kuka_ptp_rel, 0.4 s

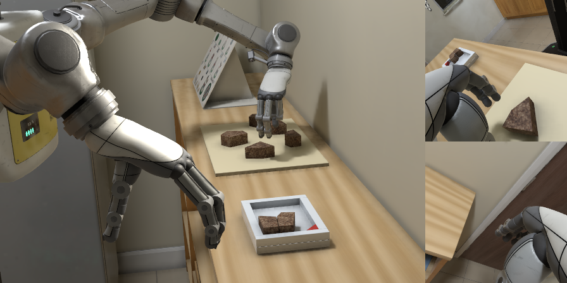R joints 13 136 -34 135 80 -18 52, 472 -480 1090, 0 0 -100, 100 0 0, 104, tips 9 -10 133, 25 112 135, 7 113 135, -11 113 131. L joints 74 85 -105 75 -30 73 62, 537 464 935, -1 0 -100, 17 98 0, 76, tips 11 -5 134, 26 -96 136, 7 -97 135, -11 -44 71. Torso joints 710. Base. Camera 654 -1204 1427, -15 94 -30, 99 14 -6

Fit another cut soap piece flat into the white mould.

L: PTP_REL {A1 -4.10, A2 0.31, A3 0.61, A4 -9.16, A5 8.33, A6 -6.56, A7 9.37}
L: GRIP(75.5)
